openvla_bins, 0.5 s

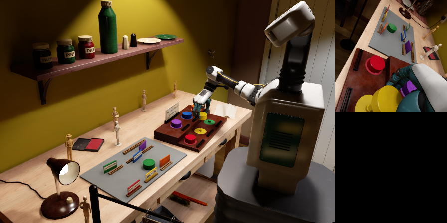R 187 17 1590, -2 91 42, -77 26 -59, 48, tips 15 15 124, 24 77 125, 6 78 125, -10 42 56, -22 42 51. Base. Camera 1684, 2 -91 -42

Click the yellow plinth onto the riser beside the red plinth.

128 147 136 129 127 129 88 128 128 128 128 128 128 128 128 128 128 128 128 128 128 128 128 128 128
